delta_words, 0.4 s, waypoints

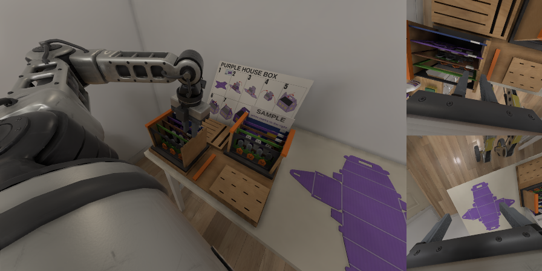R 437 57 -76, 0 100 0, -73 0 68, 110. L -44 317 340, -6 100 5, 81 8 -58, 26. Base. Head 43 45. Camera 484, 0 71 71, 100 0 0

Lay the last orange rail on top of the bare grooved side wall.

R down 1 L right 56 down 30 near 48 tipaway 1 tipleft 2
